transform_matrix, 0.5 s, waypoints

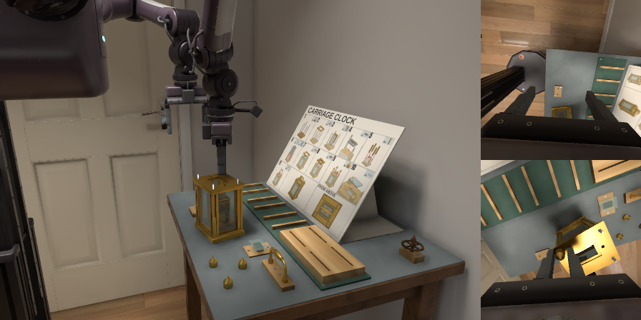R 381 48 151, -1 0 -100, -23 -97 0, 23. L 331 230 222, 0 0 -100, 100 1 0, 91. Base. Camera 168 -739 411, 30 91 -28, 95 -32 0
right matrix: 0.972 -0.234 -0.006 0.381 -0.234 -0.972 -0.003 0.048 -0.005 0.004 -1.000 0.151; gripper: 0.023
left matrix: -0.009 1.000 -0.002 0.331 1.000 0.009 -0.002 0.230 -0.002 -0.002 -1.000 0.222; gripper: 0.091
base: 0.000 0.000 0.000

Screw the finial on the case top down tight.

right matrix: 0.499 -0.867 -0.007 0.381 -0.867 -0.499 0.001 0.048 -0.004 0.005 -1.000 0.152; gripper: 0.000
left matrix: -0.021 1.000 -0.003 0.331 1.000 0.021 -0.004 0.230 -0.004 -0.003 -1.000 0.222
